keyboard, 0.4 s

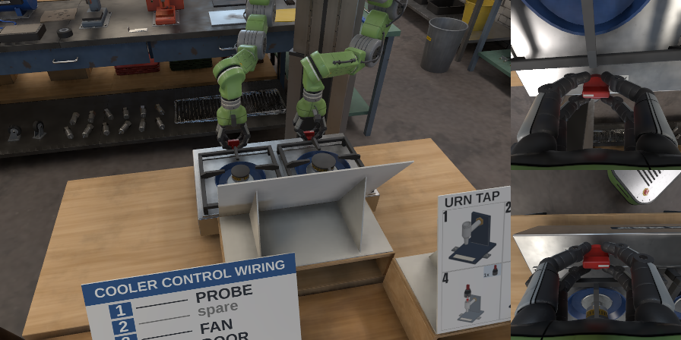R -79 761 991, 0 100 -1, 98 0 18, 13, tips 18 -13 146, 18 15 145, -18 17 145, -18 -15 145. L 177 761 1036, 1 100 1, -100 1 -9, 14, tips 20 14 145, 18 -15 145, -18 -15 145, -18 16 145. Base. Camera 880, 0 66 75, 100 1 0

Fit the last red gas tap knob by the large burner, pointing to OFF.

R> f15 x13 L> f15 w1 x14
